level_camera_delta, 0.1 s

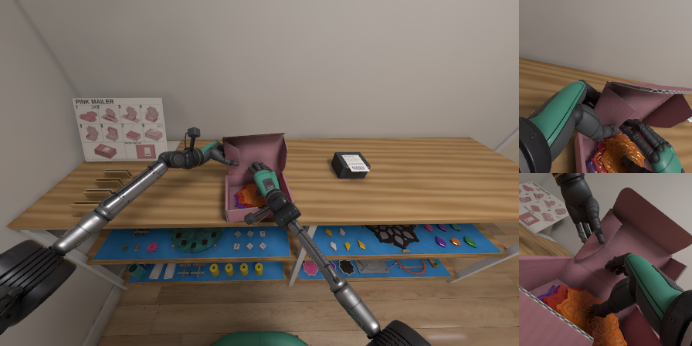R -19 470 478, -28 67 69, -26 -74 62, 82, tips 15 1 124, 21 99 126, 4 99 125, -12 99 122, -27 99 105. L -94 390 524, 83 53 13, 14 3 -99, 25, tips 14 -14 125, 21 -54 126, 4 -54 125, -13 -54 122, -28 -53 110. Base. Head 0 37. Camera 547, 0 67 75, 100 0 0

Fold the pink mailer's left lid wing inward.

R502512502500501500513t504482496m500500500r500500500l500500500 L500502502500500500475t504465491i499515492m501509495r501504498l500502500 B500500500 E500500
